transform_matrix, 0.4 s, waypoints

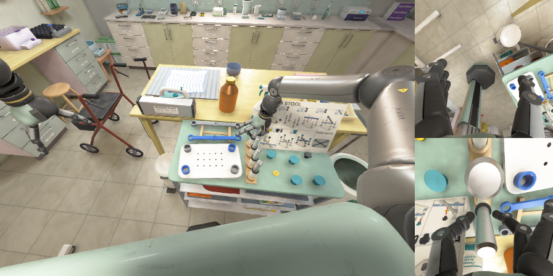R 576 -356 124, 1 5 -100, 26 96 5, 33, tips 0 -27 145, 23 102 129, 0 24 147, -23 102 129. L 517 428 365, -1 0 -100, 65 -76 -1, 126, tips 0 76 145, 23 -74 147, 0 -74 147, -23 -74 147. Base. Camera 129 -12 763, 59 -10 -80, -16 -99 0
right matrix: -0.966 0.259 0.012 0.576 0.259 0.965 0.046 -0.356 0.000 0.048 -0.999 0.124; gripper: 0.033; thumb: 0.000 -0.027 0.145; index: 0.023 0.102 0.129; middle: 0.000 0.024 0.147; ring: -0.023 0.102 0.129
left matrix: 0.757 0.654 -0.005 0.517 0.654 -0.757 0.004 0.428 -0.002 -0.006 -1.000 0.365; gripper: 0.126; thumb: 0.000 0.076 0.145; index: 0.023 -0.074 0.147; middle: 0.000 -0.074 0.147; ring: -0.023 -0.074 0.147
base: 0.000 0.000 0.000

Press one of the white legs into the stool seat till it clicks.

right matrix: -0.966 0.259 0.014 0.576 0.259 0.965 0.046 -0.356 -0.002 0.049 -0.999 0.122; gripper: 0.020; thumb: 0.000 -0.021 0.145; index: 0.023 0.103 0.129; middle: 0.000 0.016 0.147; ring: -0.023 0.103 0.129
left matrix: 0.757 0.654 -0.005 0.517 0.654 -0.757 0.003 0.428 -0.002 -0.006 -1.000 0.365
